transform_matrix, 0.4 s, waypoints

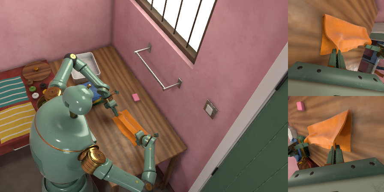R 489 -119 66, 9 62 -78, 17 -78 -61, 3. L 465 115 63, 18 -60 -78, -6 -80 60, 3. Base. Camera -169 -821 1672, 43 47 -77, 82 -56 12
right matrix: 0.981 0.170 0.095 0.489 0.075 -0.778 0.624 -0.119 0.180 -0.605 -0.775 0.066; gripper: 0.003
left matrix: 0.983 -0.059 0.176 0.465 0.059 -0.799 -0.599 0.115 0.176 0.599 -0.782 0.063; gripper: 0.003
base: 0.000 0.000 0.000

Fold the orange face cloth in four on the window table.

right matrix: 0.983 0.164 0.084 0.481 0.077 -0.780 0.622 -0.119 0.168 -0.604 -0.779 0.055; gripper: 0.000
left matrix: 0.985 -0.053 0.166 0.461 0.058 -0.800 -0.597 0.114 0.164 0.598 -0.785 0.053; gripper: 0.000
